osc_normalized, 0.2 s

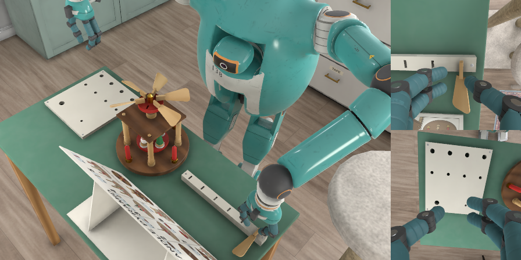R 321 -414 242, 0 0 -100, 4 100 0, 28, tips 0 -23 145, 12 22 146, -12 22 147. L 483 278 64, -8 -6 -99, 25 96 -8, 22, tips 0 20 146, 12 -19 147, -12 -19 146. Base. Camera 1001 376 976, -58 -33 -75, -54 84 4

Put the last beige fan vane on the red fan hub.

[0.000, 0.000, 0.000, 0.000, 0.000, 0.000, 0.55, 0.000, 0.000, 0.000, 0.000, 0.000, 0.000, 0.000, 0.000, 0.000, 0.002, 0.029, -0.073, -0.004, -0.007, 0.062, 0.65, 0.000, 0.000, 0.000, 0.000, 0.000, 0.000, 0.000, 0.000, 0.000, 0.000, 0.000, 0.000]
